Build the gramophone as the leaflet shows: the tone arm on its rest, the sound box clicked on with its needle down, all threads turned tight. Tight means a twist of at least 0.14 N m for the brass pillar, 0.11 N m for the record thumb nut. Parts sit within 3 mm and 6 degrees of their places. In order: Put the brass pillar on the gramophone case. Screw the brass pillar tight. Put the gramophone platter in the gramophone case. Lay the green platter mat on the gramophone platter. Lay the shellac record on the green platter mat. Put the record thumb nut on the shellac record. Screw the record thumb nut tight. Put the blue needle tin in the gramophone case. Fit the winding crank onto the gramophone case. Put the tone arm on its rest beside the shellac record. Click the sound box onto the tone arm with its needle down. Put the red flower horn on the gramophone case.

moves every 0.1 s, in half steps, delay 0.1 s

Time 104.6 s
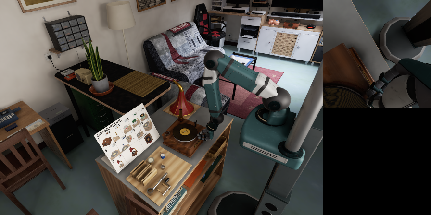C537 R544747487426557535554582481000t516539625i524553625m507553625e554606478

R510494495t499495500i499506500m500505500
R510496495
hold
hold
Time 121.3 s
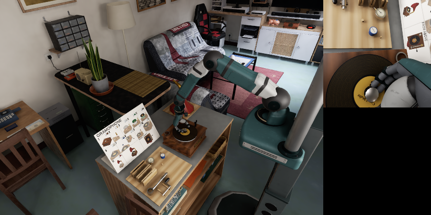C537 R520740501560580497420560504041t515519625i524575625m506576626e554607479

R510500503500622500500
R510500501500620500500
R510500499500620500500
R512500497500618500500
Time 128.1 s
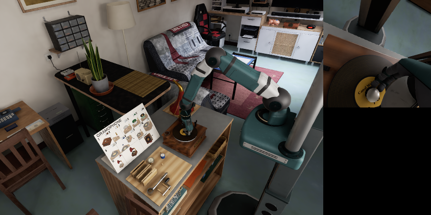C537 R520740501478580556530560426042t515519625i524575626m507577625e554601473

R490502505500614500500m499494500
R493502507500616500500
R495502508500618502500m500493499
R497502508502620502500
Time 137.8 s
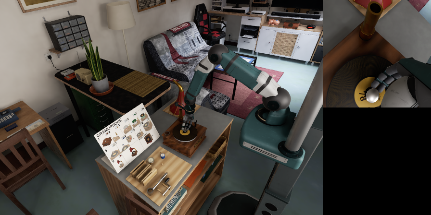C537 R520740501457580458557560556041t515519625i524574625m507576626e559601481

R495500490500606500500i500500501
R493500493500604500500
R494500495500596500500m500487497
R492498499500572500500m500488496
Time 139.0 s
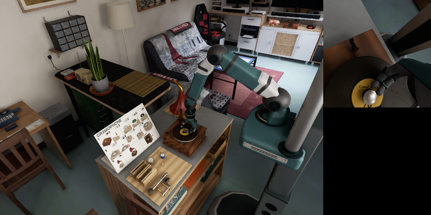C537 R522740500444580522574560471037t515519625i524574626m507568624e557599476

R500500504500490502500m500501500
R500502504502478502500m500502501
R500502506502456504500m501503501
R501502508504434506500m501503501
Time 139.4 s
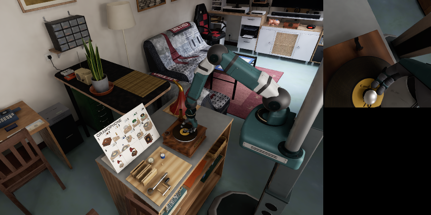C537 R522740500441579516577561480038t515519625i524574626m506569624e557599476

R501500512509416507500m500503501
R499500512511404507500m500503501
R497500512512398505500
R495500508516396503500
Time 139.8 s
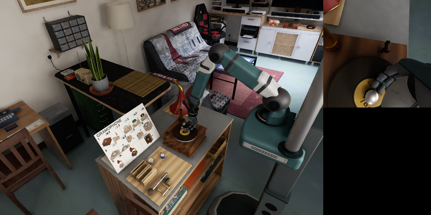C537 R521740501439577482571564531040t515519625i524574626m507574625e559599479

R495498508520396504500
R494498504525400506500
R492498503529402506500
R492498501533404505500
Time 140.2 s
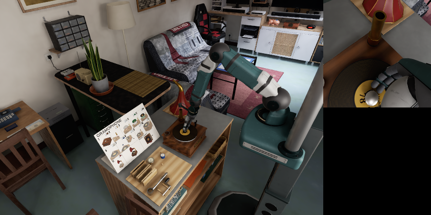C537 R521740501460581456526556579040t515519625i524574626m507574626e561599482

R494498499539404505500
R494498497542404503500
R493498493546406500500
R493498491548406498500
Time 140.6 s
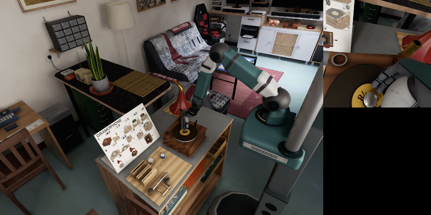C537 R521740502489592463464531588040t515519625i524574626m507574626e561599482

R493500489552408496500
R495502486556408493500
R499502486560410493500
R499502486561414491500
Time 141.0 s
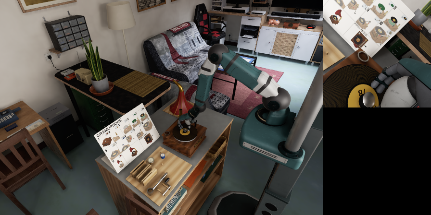C537 R520740501506600499415506553040t515519625i524574626m507574626e559600479

R501504488557428491500
R501508488552440494500
R503514490548448496500
R503518492546456500500t500506500i500494500m499494500
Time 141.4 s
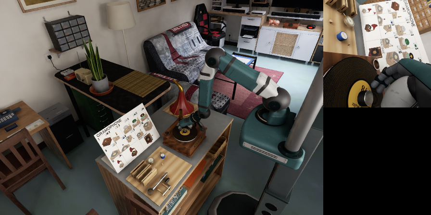C537 R520741500501591541400499505040t515519625i524574626m507574626e555603477

R503518494538466501500
R504514496528478502500i500494500m500494500
R502508498516488501500t500505500i500494500m500494500
Rt500504500i500494500m500494500
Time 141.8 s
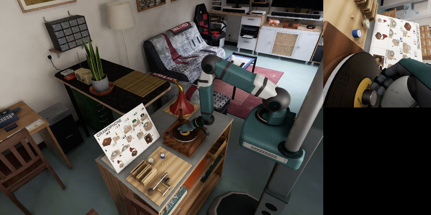C537 R520744500489578562401500483028t515525625i524568626m506568626e551611477

R502502500500500500500t500502500i500493500m500494500
Rt500499500i500493500m500494500
Rt500507498i500496498m500497498
Rt501518495i499492497m500494496
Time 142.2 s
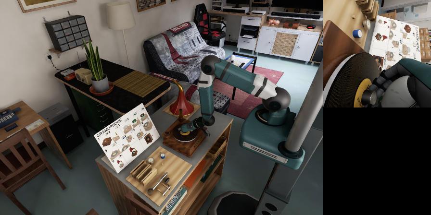C537 R520743500488577563402500482024t515525625i524564627m506562626e550612477

Rt502527491i499488495m499490494
R502502502t503528491i498487496m499489495
Rm499488495
Rm500489496
R500502502498502498500
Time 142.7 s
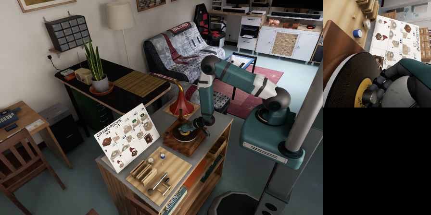C537 R520744500489577563402500483020t515528624i523564626m505562625e550612477

R500502502492506499500i498486496
R498500502486510497500
R498500504474520496500
R497498506462532497500
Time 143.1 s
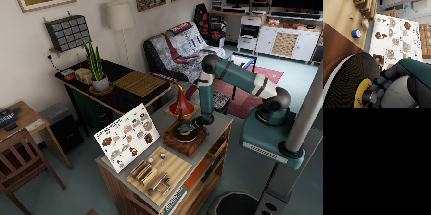C537 R520744500492581558401500487020t515528624i523563626m506562625e551611477

R497498506458540497500
R499498506458544501500
R499498506458546505500
R499498506460548507500
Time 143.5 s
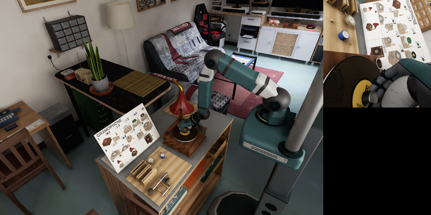C537 R520743500504594533401499515020t514528624i523563626m506562625e554605478

R500498506463548509500
R500500506465550513500
R502500506467550517500t506526491i498487495m500490496
R502500504469550519500
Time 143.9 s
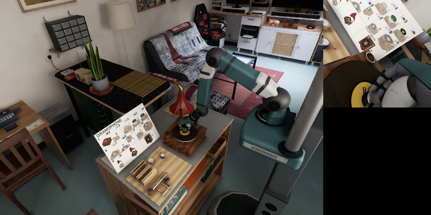C537 R520743501503600507412499548019t513528624i523563626m506562625e556604479

R502500504472550520500
R504500502472550524500
R504500502474550528500
R504502500476548530500
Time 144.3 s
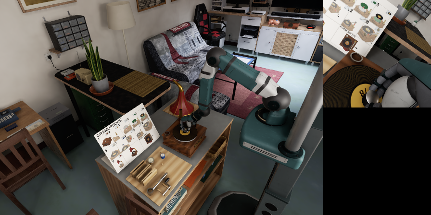C537 R521743501486598489434499575019t513528624i523563626m506562625e557605482

R504502500477548534500t508526491i498486495
R504504500479546536500
R504504498481542540500
R504506498483536540500t507520494i498490497m500491497
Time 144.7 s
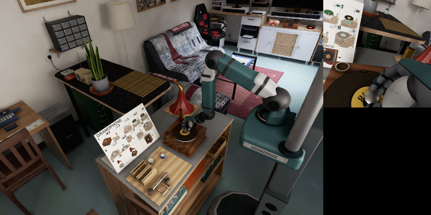C537 R521743501458589484462499592019t512528624i524563626m506562625e557609484

R502506498489526531500t503507499i499496499m500497499
R500504498492516523500t500499500i500501500m500501500
R496502498495508512500t500496500i500503500m500503500
Rt501495500i500505500m500505500
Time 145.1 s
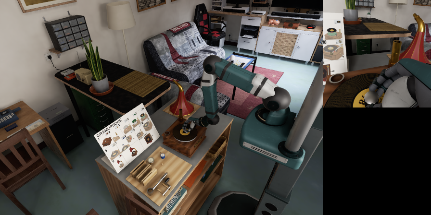C537 R522744501439578486477499597022t511527624i524565626m506564625e555617487

Rt502490500i500511499m500511500
Rt503493500i500508499m500512500
Rt502496500m500511500
hold
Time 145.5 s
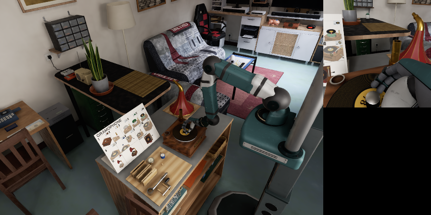C537 R521744501438578486478500597041t514519624i524574625m507575625e555617487

R500500500500500498500t501499500i500501500m500505500
R500496500501494492500
R498492502504486482500m499501500
R494488502513472465500m500498500
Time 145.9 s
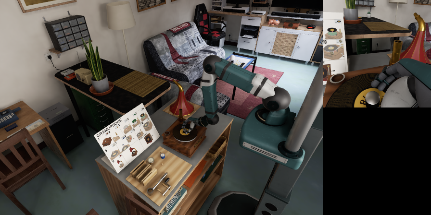C537 R521743501442580485475500597045t515518624i524575625m507581625e555616486

R490486501520456452500m500496500
R488486499526444448500m500496500
R490490497530436451500
R492492495535430457500
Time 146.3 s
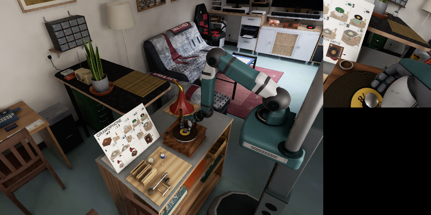C537 R521742501476596486444499583043t515518624i524575625m506577625e558606483

R492496495537428463500
R493498493542428468500
R495502490544428476500
R499504488549430482500
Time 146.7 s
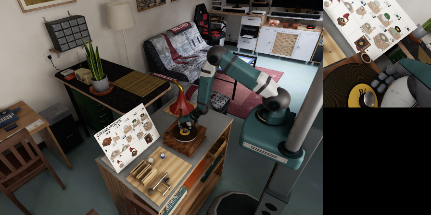C537 R520741501504599510410499544043t515518624i524575625m506576625e558601479

R501508488553432488500
R503510490556438493500
R505514490556446497500t500505500i500496500m500496500
R503512492544460500500
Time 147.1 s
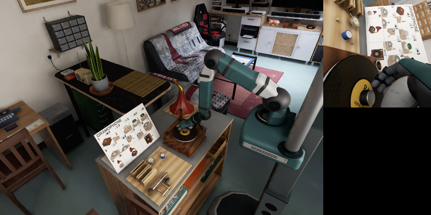C537 R520742500499588548400499498043t515518624i524575625m506576625e554605477

R502512496530476504500i500496500m500496500
R502508500514490503500t500504500i500496500m500496500
R502504500t500504500i500496500m500496500
R502502500500500500500m500496500
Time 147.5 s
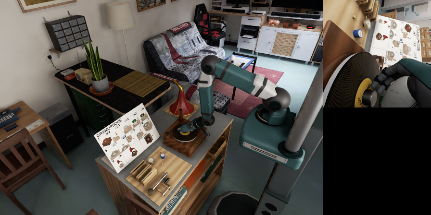C537 R520744500489577562401500483032t515523624i524570625m506571625e550612477

Rt500504500i500496500m500496500
Rt500504500i500496500m500496500
Rt500499500i500496500m500496500
Ri500496500m500496501
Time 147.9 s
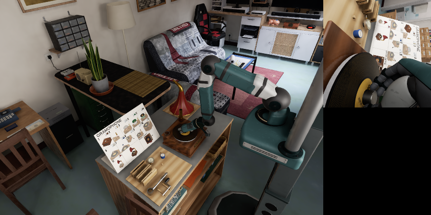C537 R520744500489577562402500483025t515526625i523567625m506566625e550612477

Ri500495500m500501500
hold
Rt500506499i500498499m500497499
R502502502t501516497i499494498m500492498
R500500504494504499500t502524493i499489496m500488496
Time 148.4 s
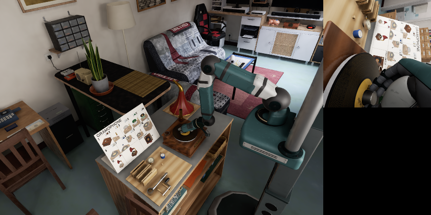C537 R520744500489577562402500483023t515526624i523565625m506564625e550612477

R500500504486512497500t503525492i499487496m500488495
R499498506472522496500t502522493
R499498506464530497500t502517495i498491498m499491497
R499496508460538499500
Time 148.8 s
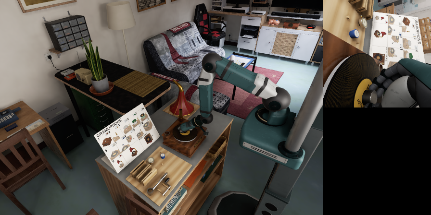C537 R520744500496585552400500493020t514528624i524563625m507563624e552609477

R499496508458542501500
R499498508460546505500t503520494i499489497m500490497
R501498508462548507500t503518495i499490497m500491497
R501498508465548511500t504519494
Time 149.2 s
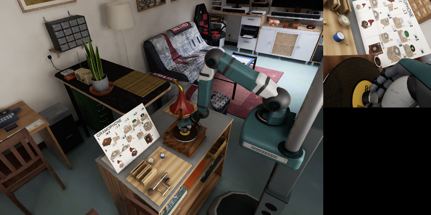C537 R520744500506597525403499524020t514528624i524564626m506563625e555605478

R500498506467548513500
R502500506469548515500t505521493i498489496m500489496
R504500506471550518500t506524492i498488496m500488495
R504498506474550522500t506525492m499487495
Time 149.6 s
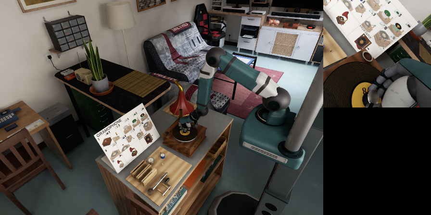C537 R520744501500600500417500556019t513529624i524563625m506563625e557604480

R504500506474550524500
R506500503476548526500t508525492
R506500503478548530500
R508502503479546534500
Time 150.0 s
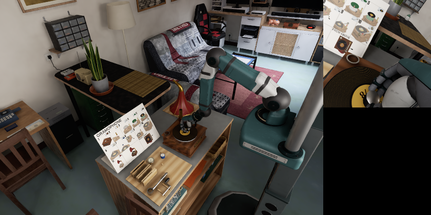C537 R521743501480597486442500581019t511529624i525563625m505563625e557605482

R508502501481544536500t510525491i497488495
R508504501483540538500
R508504499485534537500t509519494i497491497m500490496
R506504500489526531500t504506499i499497499m500497499
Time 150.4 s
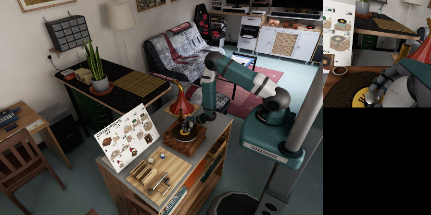C537 R521743501451586484468500595018t510529624i524563625m505562625e556611485

R502504500494516523500t501498500i501501500m500501500
R500504500497508512500t502496500i501503500m500503500
Rt502495500i500505500m500505500
Rt504490500i500511500m500511500
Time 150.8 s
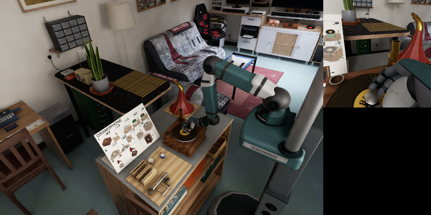C537 R521744501438577486478500598024t510526624i525565625m506565625e555617487

Rt504491501i499509500m501512500
Rt503496500i499505500m501512500
Rt502500500m501508500
Rt501501500
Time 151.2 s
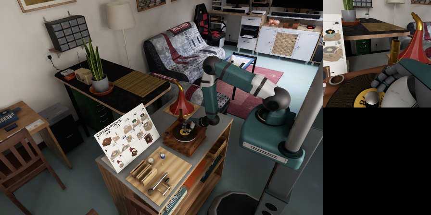C537 R521744501438577486478500598043t514518624i524575625m506577625e555618487

hold
R498498500501496494500t500499501i500501500m500501501
R496492500503490486500t500499500m500498501
R494488500508478473500m500497501
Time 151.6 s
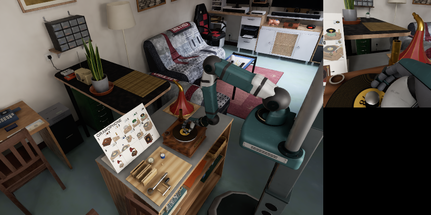C537 R521744501441579486476500597044t515518625i524575625m507580625e555617487

R492486501517462458500m500496500
R490488499522448450500
R490488499528438450500
R490492497532434453500
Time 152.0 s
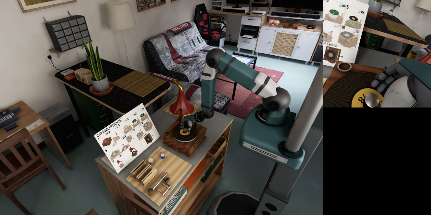C537 R521742501472595484449499586043t515518624i524575625m507576625e557607483

R490494495535430461500
R493498493539428467500
R495498490544428472500
R497502488546428478500
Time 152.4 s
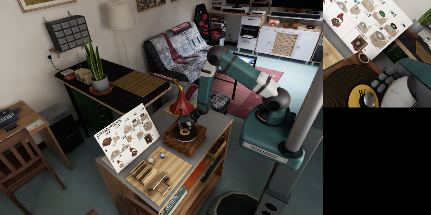C537 R520741501502600505413499550043t515518624i524575625m507576625e558601480

R499506488551430484500
R501510490555434489500
R505512490558440495500
R505514492550454500500t500504500i500495500m500495500
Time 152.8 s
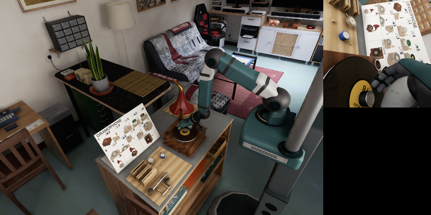C537 R520742500501590543400500503043t515518624i524575625m507576625e555604477

R503512494536470503500
R502510496522484504500t500504500i500495500m500495500
Rt500504500i500495500m500495500
Ri500495500m500495500
